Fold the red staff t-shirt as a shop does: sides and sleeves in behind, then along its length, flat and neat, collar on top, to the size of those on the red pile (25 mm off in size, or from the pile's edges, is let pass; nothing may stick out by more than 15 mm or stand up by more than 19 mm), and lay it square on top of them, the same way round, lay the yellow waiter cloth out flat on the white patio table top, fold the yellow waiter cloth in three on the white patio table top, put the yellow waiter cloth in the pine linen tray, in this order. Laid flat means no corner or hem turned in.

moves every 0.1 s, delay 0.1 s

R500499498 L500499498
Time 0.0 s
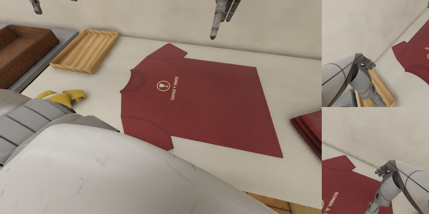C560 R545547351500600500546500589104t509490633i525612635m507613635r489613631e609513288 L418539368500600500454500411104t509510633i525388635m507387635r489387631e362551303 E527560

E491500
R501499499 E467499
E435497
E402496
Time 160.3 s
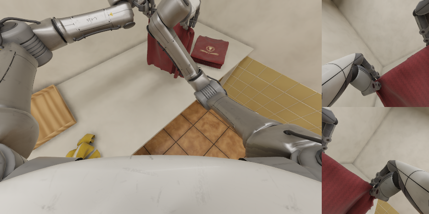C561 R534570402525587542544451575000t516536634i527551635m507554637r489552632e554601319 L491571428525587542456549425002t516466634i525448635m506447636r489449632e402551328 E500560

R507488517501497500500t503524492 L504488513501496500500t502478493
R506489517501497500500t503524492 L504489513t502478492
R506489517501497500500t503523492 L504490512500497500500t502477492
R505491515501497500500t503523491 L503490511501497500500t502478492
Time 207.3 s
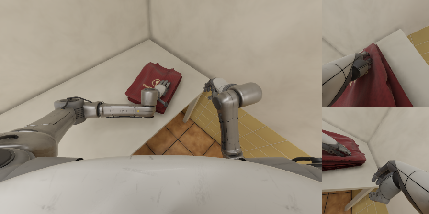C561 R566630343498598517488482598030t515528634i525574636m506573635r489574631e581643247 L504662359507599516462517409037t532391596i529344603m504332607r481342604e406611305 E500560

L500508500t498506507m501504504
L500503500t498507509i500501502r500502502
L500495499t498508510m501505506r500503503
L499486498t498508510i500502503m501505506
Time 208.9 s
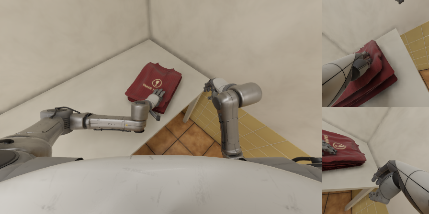C561 R566630343498598517488483598030t515528634i525574636m506573635r489574631e581643247 L494662341507599515462517409037t531392596i529344603m505332608r481343605e394613295 E500560

Lt499505506m500503503
L500502501t499504505i500502502
L500494500t498507508i500501500m500504504
L498485501t498507509i500501501m500504504
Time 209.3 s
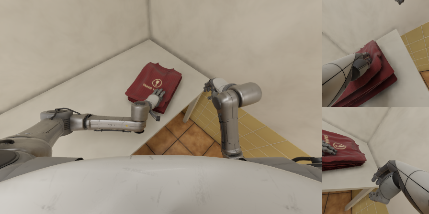C561 R566630343498598517488483598030t515528634i525574636m506573635r489574631e581643247 L494661341507599516462517409037t531393598i529345605m505334609r481343605e394613295 E500560

L495479502t498507508e495486512
L487479504m500500501e488482509
L475485508t500499499i500500499m500498499e478480501
L467493512t501497496i500500499e472480494
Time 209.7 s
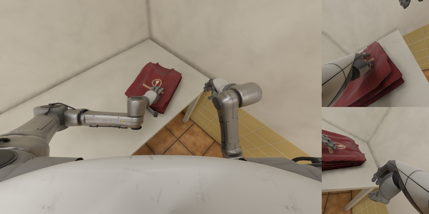C561 R566630343498598517488483598030t515528634i525574636m506573635r489574631e581643247 L488654343506599514462515409043t529399605i529346605m505335611r481344605e388606297 E500560

L464500513t501496496e472481490
L469507511e477486489
L480515506
L491519502
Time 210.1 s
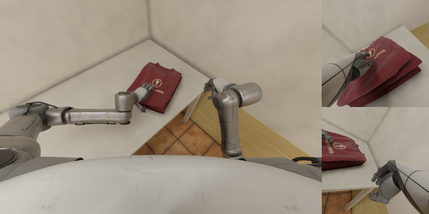C561 R566630343498598517488483598030t515528634i525574636m506573635r489574631e581643247 L476657348506599514462515409040t530396601i529345604m505334610r481344605e379601292 E500560

L497518501
L500513500
L501510500m500501500
L501509500
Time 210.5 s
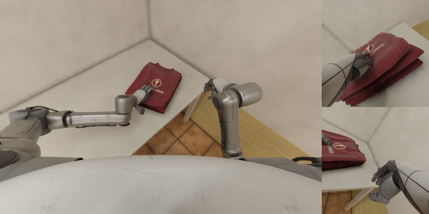C561 R566630343498598517488482598030t515528634i525574636m506573635r489574631e581643247 L475662349506599515462516409038t531393599i529345604m505332608r481343605e379604290 E500560

Li500500501m500503503
Lt499504504
L500505500t499505505m500504505
Lt499505506
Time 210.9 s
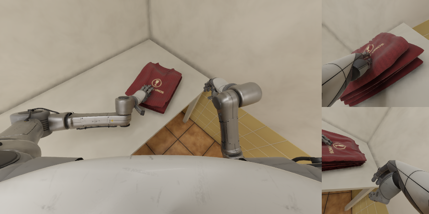C561 R566630343498598517488483598030t515528634i525574636m506573635r489574631e581643248 L475663349507598516462518409038t531393597i529344604m505332607r481343604e379605289 E500560

Lt498505507m500505506r499501502
Li501501501m500505506
Lt498506508m500505506r499502502
Lt498507508m500505506r499500500
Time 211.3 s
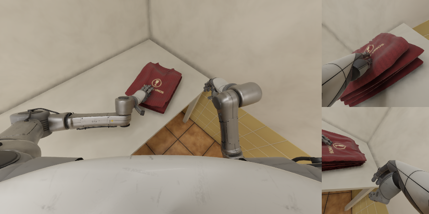C561 R566630343498598517488483598030t515528634i525574636m506573635r489574631e581643248 L475663349507598517462518409038t531393598i529345605m505333608r481343606e379605289 E500560

Li500501501m500505506r500500499
Lt498509510m500505506r500501501
L500502499t498508509m500506506r500502501
L500496499495501502500t498508509m500506506
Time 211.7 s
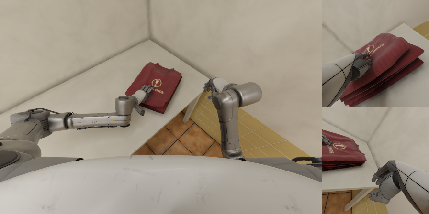C561 R566630343498598517488483598030t515528634i525574636m506573635r489574631e581643248 L475662349507598517462518409038t531394600i529345605m504334610r481344605e379605289 E500560

L498488501e497484514
L494482502t498506507e494480513
L485481504t499503503i500499499r500499500
L474486509t501497496m500498498r500499499
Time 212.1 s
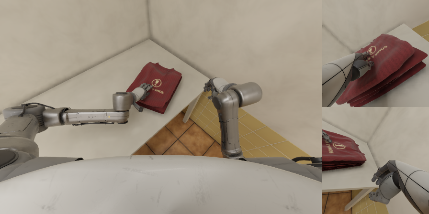C561 R566630343498598517488483598030t515528634i525574636m506573635r489574631e581643247 L472656350506599513461515409043t529402608i529346605m505339615r481344606e376598291 E500560

L466494512t501494494m500496496
L463501513m500496496
L470508510t501497497
L481514506m500499499e494497493
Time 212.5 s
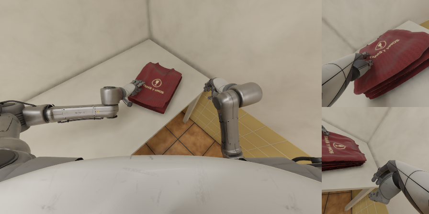C561 R566630343498598517488483598030t515528634i525574636m506573635r489574631e581643247 L458656356506599512461514409040t530396602i529345604m505335611r481344605e368590287 E500560

L491517503e500503497
L498517501
L501515499r500500501
L501513499t499503503
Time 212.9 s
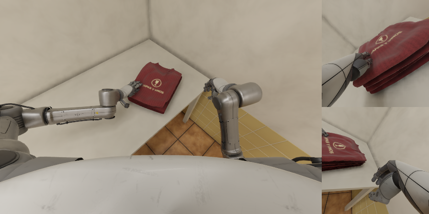C561 R566630343498598517488482598030t515528634i525574636m506573635r489574631e581643247 L456662357507599515461516409037t531392597i529344603m505332607r481342603e368593285 E500560

L502512500t499503503i500501501
Lt498506508i500502502m500504504r500502503
L501503500t498508510m500505506r500503503
L501494500t498509511i499503503r500503504
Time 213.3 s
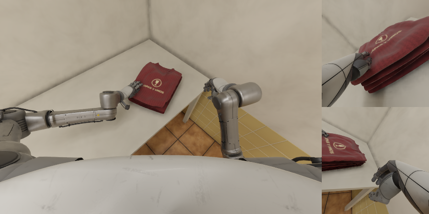C561 R566630343498598517488483598030t515528634i525574636m506573635r489574631e581643248 L456663358508598517461518410037t532391596i529344603m505332607r481342604e368595284 E500560

L502487502t497509511i499502503m500505506r500502502
L504481505t498508509i499502502m500504505r500502502
L507482514i501500500r500499498
L511488526t500501501i501499499m500499499r500497496
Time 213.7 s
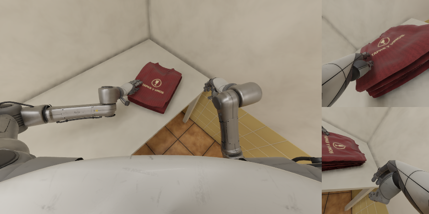C561 R566630343498598517488483598030t515528634i525574636m506573635r489574631e581643247 L457656360506599513461515409042t529401606i528347606m505337614r481347610e369590289 E500560

L515495534t501496496m500497497r500496496e519495530
L516501536t501495495e522498529
L513507529r500497496
L508513517t501498498r500498497
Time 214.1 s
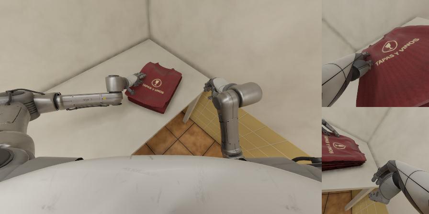C561 R566630342498598517488483598030t515528634i525574636m506573635r489574631e581643247 L463657375506599512461513409041t530396602i529345605m505334610r481344606e377589300 E500560

L503517507r500499499
L501517501
L500515498m500501500r500501501
L500515498
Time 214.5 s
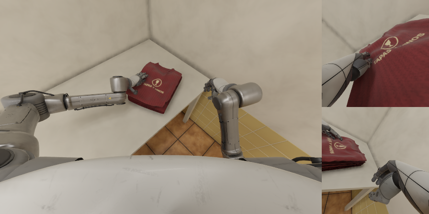C561 R566630343498598517488482598030t515528634i525574636m506573635r489574631e581643248 L464662378507599515461516409037t532392596i529344604m505332607r481342604e380594300 E500560

L500514499t499505506i499501501m500503503
Lm500504505
L500505499t498508510i499503503m500505507r500503503
L501496499t497509511m500506507
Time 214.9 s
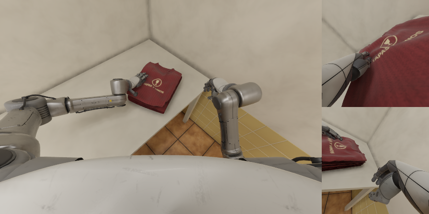C561 R566630343498598517488483598030t515528634i525574636m506573635r489574631e581643248 L464663378508598517461518410036t532390595i529344603m505332607r481342604e380596298 E500560

L502488501t497510511m500506507r500503503
L503483505t498509510i500502502m500505505
L507483514i501500500r500499500e508481521
L513488526i500499499m500500501r500499499e518486526
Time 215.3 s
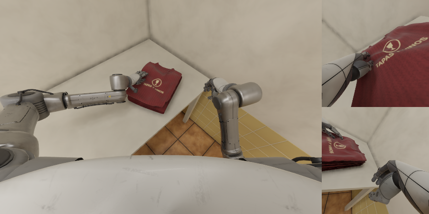C561 R566630343498598517488483598030t515528634i525574636m506573635r489574631e581643247 L466657381506599513461515409042t529400606i529347606m505338614r481344606e381590303 E500560

L518495533t501497497m500497497e526494527
L519501536t501495495m500497497r500499498e530499525
L515507530t501495494r500497497e527503518
L509513517t501496495
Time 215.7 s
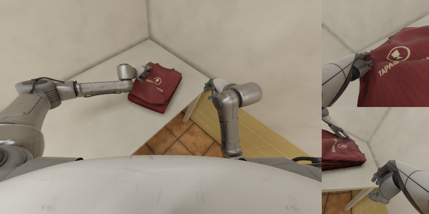C561 R566630342498598517488483598030t515528634i525574636m506573635r489574631e581643246 L473658395506599512461513409040t530397603i529345605m504335611r481345608e392589313 E500560

L504517506t501497497r500497497
L500517500r500498498
L499516498
L499516497t499503504r499499499
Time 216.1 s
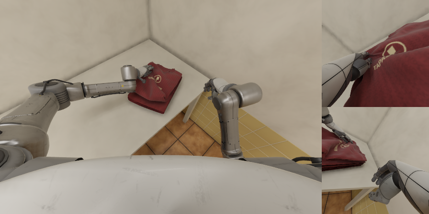C561 R566630343498598517488482598030t515528634i525574636m506573635r489574631e581643247 L474663398507599515461516409036t532390595i529344603m505331607r481341603e396594313 E500560

L499514497t498505507m500504504r499501501
Lt498507509i500502502m500505506
L500506498t498509511i500502503m500507507r499502502
L500497498t497510512i500503504m500507508r499502501
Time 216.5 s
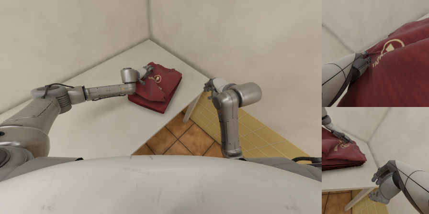C561 R566630343498598517488483598030t515528634i525574636m506573635r489574631e581643248 L474663398508598517461519410036t532389593i529344603m505331606r481342603e395596311 E500560

L498488498t497510512m500507508r499502500
L494480498t498509511m500506507
L487474497i501500500r500499497e486473506
L479471495i500499499m500500501r500499500e480471502
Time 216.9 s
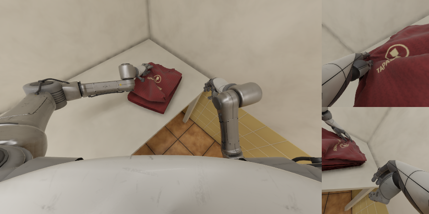C561 R566630342498598517488483598030t515528634i525574636m506573635r489574631e581643246 L471656396506599514461515409041t529400606i529346606m505339614r480344604e391588312 E500560

L472471492t501497497m500497497r501501503e475473495
L466473489t501495495m500496496r501501502e471473489
L463474488e470472486
L461476486
